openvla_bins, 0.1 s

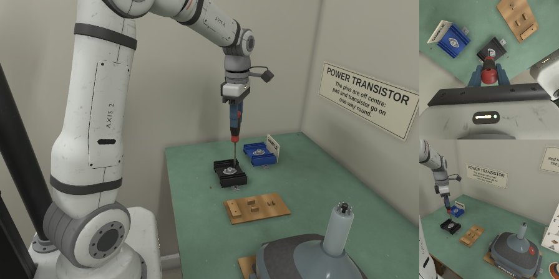R 80 -56 792, 2 89 46, -41 43 -80, 31. Camera 1285, -1 -88 -47

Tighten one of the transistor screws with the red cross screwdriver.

128 128 128 129 168 148 50
